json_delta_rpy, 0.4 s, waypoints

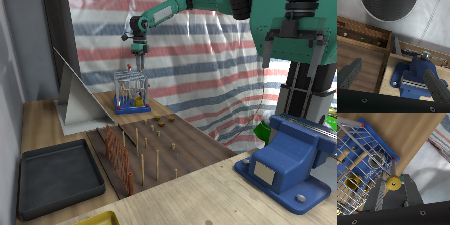R 368 -604 167, 0 0 -100, -79 -61 1, 34. L 323 100 283, 0 0 -100, 0 100 0, 110. Base. Camera 911 373 387, -55 -74 -39, -81 59 2

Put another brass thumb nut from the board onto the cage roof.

{"right": {"position": {"x": 1.0, "y": 2.8, "z": 19.7}, "rotation": {"roll": 0.1, "pitch": 0.1, "yaw": 5.8}}, "left": {"position": {"x": 0.1, "y": -0.1, "z": 0.0}}, "base": {"forward": -0.1, "left": 0.0, "turn_left": 0.0}}
